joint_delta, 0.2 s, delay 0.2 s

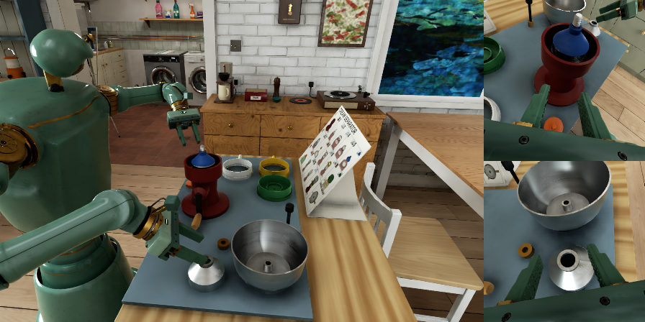R joints 58 68 -47 120 -145 64 16, 581 -294 110, 72 23 -66, 31 -95 0, 62. L joints 89 67 -68 135 -111 56 -4, 462 123 199, 41 -69 -60, -86 -50 0, 41. Torso joints 238. Base. Camera 720 -783 593, -8 89 -45, 100 9 1

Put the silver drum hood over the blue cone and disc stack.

R494484494483489491499500 L500499500499500501501500 B500500500
